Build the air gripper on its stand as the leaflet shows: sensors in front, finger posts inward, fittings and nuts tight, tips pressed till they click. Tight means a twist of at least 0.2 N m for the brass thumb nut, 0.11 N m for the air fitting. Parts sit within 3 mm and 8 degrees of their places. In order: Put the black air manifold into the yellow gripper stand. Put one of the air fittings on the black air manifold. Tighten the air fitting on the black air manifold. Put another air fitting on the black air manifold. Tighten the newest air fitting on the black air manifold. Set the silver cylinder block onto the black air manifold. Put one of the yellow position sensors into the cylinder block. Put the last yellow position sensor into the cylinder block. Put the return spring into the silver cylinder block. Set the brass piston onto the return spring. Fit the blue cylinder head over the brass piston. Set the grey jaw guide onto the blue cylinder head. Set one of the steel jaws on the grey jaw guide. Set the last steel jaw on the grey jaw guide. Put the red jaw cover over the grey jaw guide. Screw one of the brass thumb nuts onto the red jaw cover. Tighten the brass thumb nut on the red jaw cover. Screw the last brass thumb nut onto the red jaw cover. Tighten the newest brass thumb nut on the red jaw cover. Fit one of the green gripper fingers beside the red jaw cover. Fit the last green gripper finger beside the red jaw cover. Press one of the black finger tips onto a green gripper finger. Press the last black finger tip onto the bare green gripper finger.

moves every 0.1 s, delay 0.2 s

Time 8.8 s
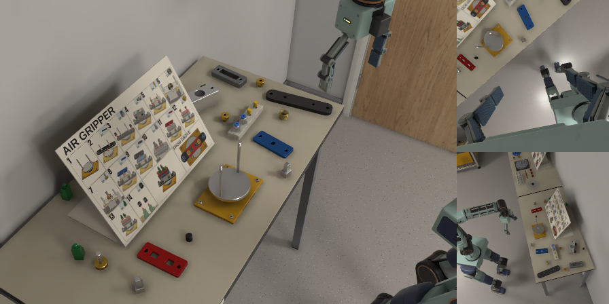C546 R562660460501600500580500560138e643584426

hold
R500497500
R500490500e500491500
R500482500e500482500
R500479500e500478500
R500481500e500479500
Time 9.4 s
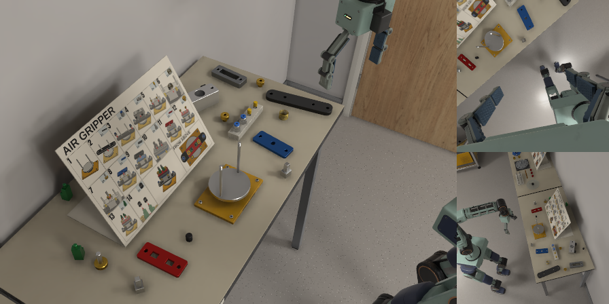C546 R562655460501600500580500560138e643580426

R500487500e500484500
R500495500
hold
hold
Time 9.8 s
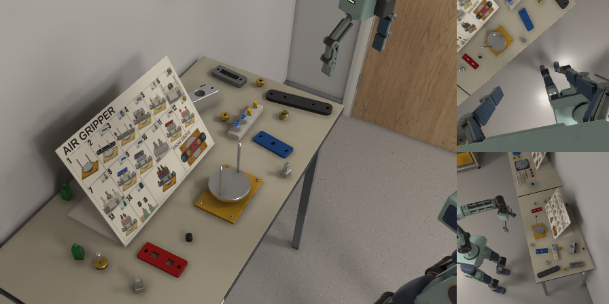C546 R562650460501600500580500560138e643574426

hold
hold
B504502503
B512506510
B522511519
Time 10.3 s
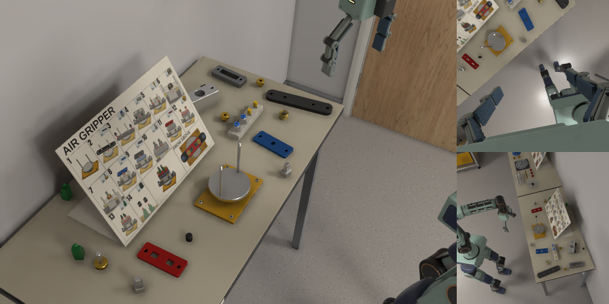C546 R562650460501600500580500560138e643574426

B532517528
B541522536
B548526542
B553529546
